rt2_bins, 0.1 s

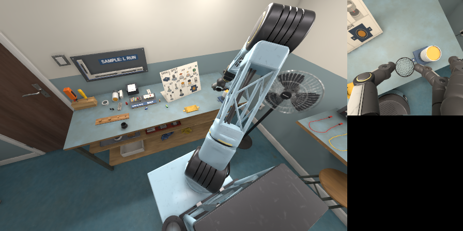R 582 -568 175, 37 -25 -90, -54 -84 1, 48, tips 0 -37 176, 30 112 166, 0 34 178, -30 113 167. Base. Camera 7 170 857, 55 -27 -79, -43 -90 0

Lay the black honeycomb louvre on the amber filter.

0 124 111 124 127 125 119 200 128 128 128 128 128 128 128 128 128 128 128 128 128 128 128
